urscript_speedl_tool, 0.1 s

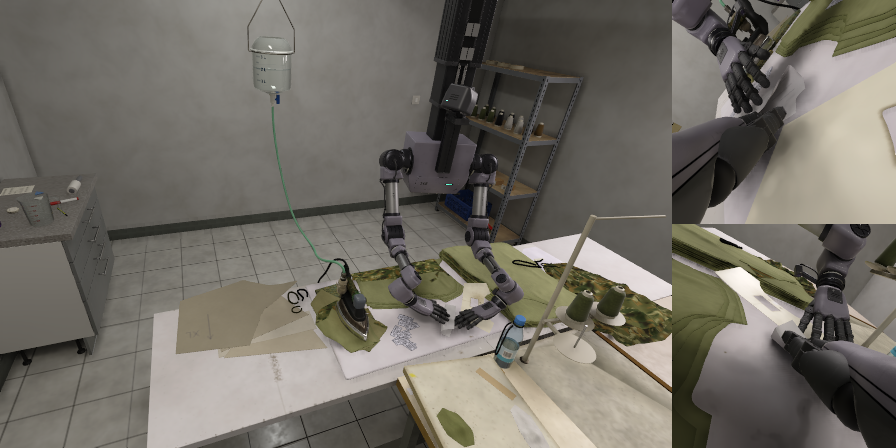R 455 1108 1175, 15 98 13, 99 -15 -6, 29, tips 56 104 74, 30 143 97, 5 153 102, -20 145 98, -44 123 85. L 680 1126 1143, -10 97 -22, 98 13 12, 30, tips 56 -104 74, 30 -143 97, 5 -155 101, -20 -145 98, -44 -123 85. Base. Camera 1890, 4 50 87, 100 -7 0

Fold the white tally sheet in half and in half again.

speedl(in_tool([0.027, -0.063, -0.036, 0.00, 0.00, 0.00]), a=5) # right
rq_move(176) # right
set_thumb([0.000, 0.000, 0.000]) # right
set_index([0.000, 0.000, 0.000]) # right
set_middle([0.000, 0.000, 0.000]) # right
set_ring([0.000, 0.000, 0.000]) # right
set_little([0.000, 0.000, 0.000]) # right
speedl(in_tool([0.000, 0.000, 0.000, 0.00, 0.00, 0.00]), a=5) # left
rq_move(185) # left
set_thumb([0.000, 0.000, 0.000]) # left
set_index([0.000, 0.000, 0.000]) # left
set_middle([0.000, 0.000, 0.000]) # left
set_ring([0.000, 0.000, 0.000]) # left
set_little([0.000, 0.000, 0.000]) # left
set_base([0.000, 0.000, 0.00])
